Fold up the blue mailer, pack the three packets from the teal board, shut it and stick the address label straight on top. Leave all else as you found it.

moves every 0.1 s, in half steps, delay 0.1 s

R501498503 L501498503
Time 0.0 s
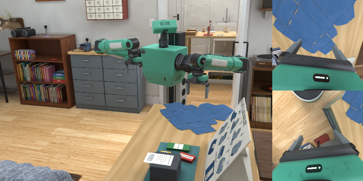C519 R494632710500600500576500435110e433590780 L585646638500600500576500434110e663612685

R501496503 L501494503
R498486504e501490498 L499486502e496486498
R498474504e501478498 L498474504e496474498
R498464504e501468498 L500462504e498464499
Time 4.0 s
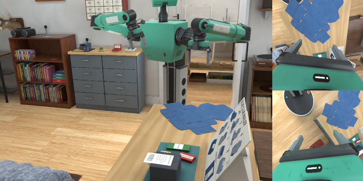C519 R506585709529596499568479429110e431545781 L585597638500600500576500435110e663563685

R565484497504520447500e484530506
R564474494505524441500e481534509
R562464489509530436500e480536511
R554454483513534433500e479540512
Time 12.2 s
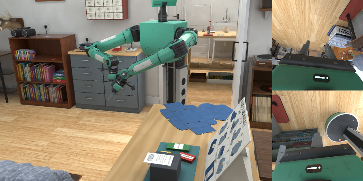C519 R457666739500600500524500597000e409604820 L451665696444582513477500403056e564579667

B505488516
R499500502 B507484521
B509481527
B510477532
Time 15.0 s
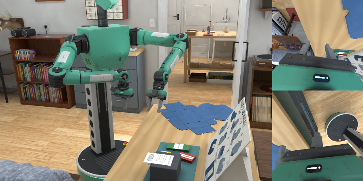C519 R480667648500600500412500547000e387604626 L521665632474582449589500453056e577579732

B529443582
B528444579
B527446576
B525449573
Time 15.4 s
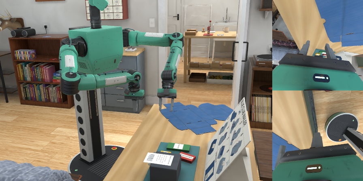C519 R498667637500600500402500522000e418604588 L541665632488582444598500479056e568579745

B524451570
B522453567
B521457562
R499498502 B520459558
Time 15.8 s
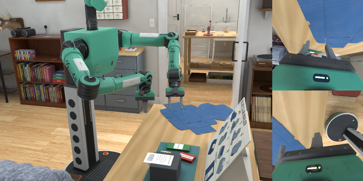C519 R512667633500600500400500502000e444604569 L556665637499582443600500498056e560579753

B518462555
B516465550
B515468544
B513472540
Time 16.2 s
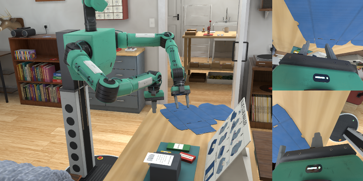C519 R524667631500600500401500487000e466604558 L567665642508582443599500513056e553579757

B511476535
B509479530
B508482524
B506486519
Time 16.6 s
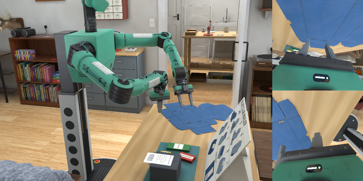C519 R531667632500600500402500478000e480604553 L573665646513582444597500522056e548579759

B504491513
B502495508
hold
hold
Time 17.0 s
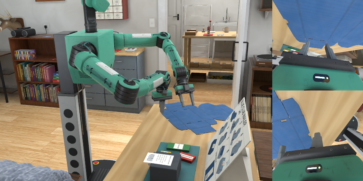C519 R533667632500600500403500475000e484604552 L574665647514582445597500525056e547579760

hold
hold
R506520501 L511542509500498500500
R515540505500498500500 L523580517500494500500
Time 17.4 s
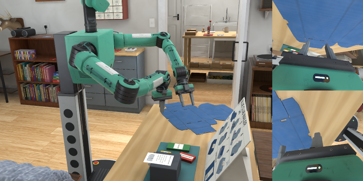C519 R534668632500600500403500476000e484604552 L575668648515582445597500525056e547581760

R520552505500496500500 L519586517e497554488
R520550505 L509562509e497536488
R516550503498498499500 L499542502
R516544503498498499500 L497530501
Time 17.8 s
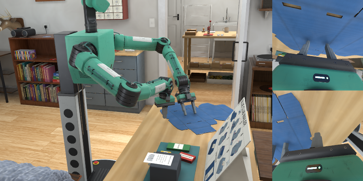C519 R538679633500600500404500473000e486610556 L578682650516582445596500527056e546590758

R510536502500498500500 L497526503
R506526501
R503514499
hold
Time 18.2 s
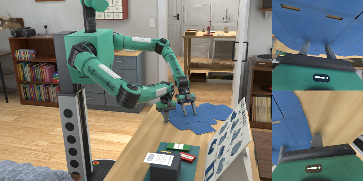C519 R539684633500600500404500473000e486612558 L578682650516581444596500527056e546591758

hold
R514504502
R526502505
R532502508
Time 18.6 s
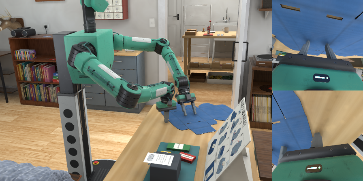C519 R541684634499600500404499473000e488612559 L578682650516581443596500527056e546591758

R525502507502500496500
R520500505505500485500
R518500504508500468500
R500502500498500504500 L503502499500500500500
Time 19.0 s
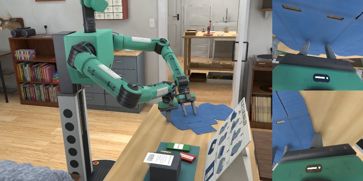C519 R543684634504600501404504473000e488612559 L578682650516581443596500528055e546591758

hold
hold
hold
hold
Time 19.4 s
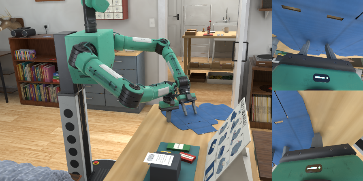C519 R543684634500600499404499473000e488612560 L579682650516581443596500528056e546591759

L497508501
L497514501
R502502501503498499500 L497516501
R505502498503496499500 L497520501
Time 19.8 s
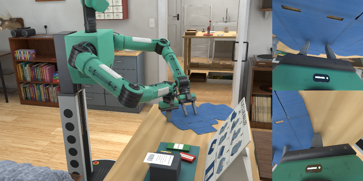C519 R543684634500600500404500472000e488612560 L579682650516580443596500528056e546591759

R511500500
R515502500502500496500
R513500501504500486500
R513500501507500470500
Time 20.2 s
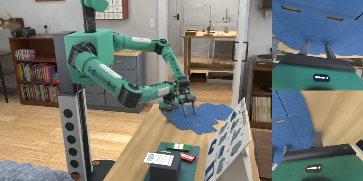C519 R543684634501600501404501471000e488612560 L579682650516580443596500528056e546592759

R513498501513500451500
R513498500518500436500
R513498500521500426500
R513496501521500426500
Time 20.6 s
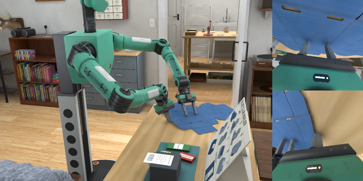C519 R545683634543590513414545474000e473617549 L579682650517580443596500528055e546592759

R514496502519500434500
R514496504516500446500
R515492507510500463500
R511486505506500481500
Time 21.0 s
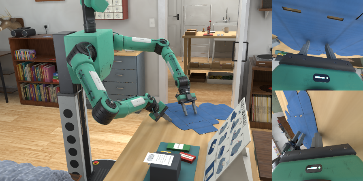C519 R547682635572566522436575481000e460625546 L579682650517580443596500528055e546592759

R512476503500500500500
R512470503496500514500
R515470507495500522500
R517474506494500524500
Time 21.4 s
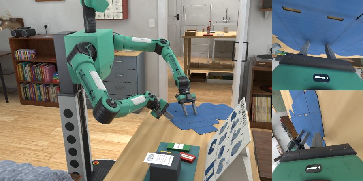C519 R549677636571568521435574481000e460624546 L579682650516580443596500528055e546592759

R522478505494500524500
R525482507494500524500
R527488508493500525500
R527492508493500525540
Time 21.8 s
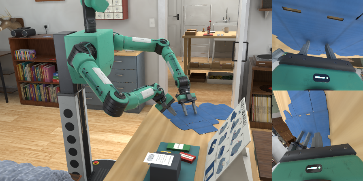C519 R554673637558580518424560477000e471617548 L579682650517580443596500528055e546592759

R526490510496500518540e547474522
R525486507498500510540
R522484505498500504533
R518486504
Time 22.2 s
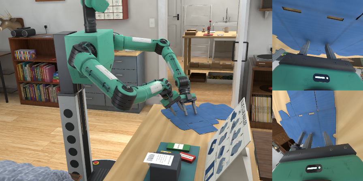C519 R560671639548586515417550475054e482611553 L579682650516580443596500528055e546592759

R512494503
R506502501500500500460
R500512500500500500460
R494518499500500500460
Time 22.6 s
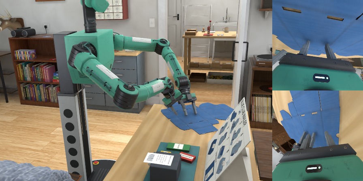C519 R562670639548586515417550475039e483611554 L579682650516580443596500528055e546592759

R485520495499500502471
R477518492
R477512492498500504500
R483508494500500504500
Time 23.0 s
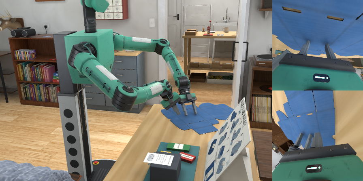C519 R558675638547587514416549475000e481613553 L579682650517580443596500528055e546592759

hold
R497502501499500502500
hold
hold
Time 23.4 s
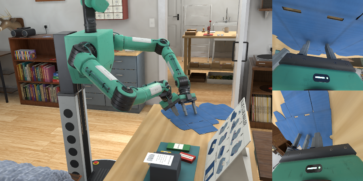C519 R557675638545588514416547475000e481613553 L579682650516580443596500528055e546592759

hold
hold
hold
R499500497
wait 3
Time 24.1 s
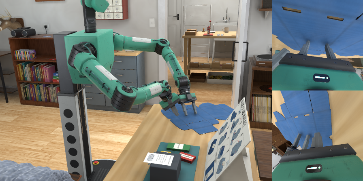C519 R557675638545588514416547475000e480613553 L579682650516580443596500528055e546592759

R475494493495498520500 L494524499
R448490485489498539500 L494526499
R438500483485498552500
R441520484483498556500
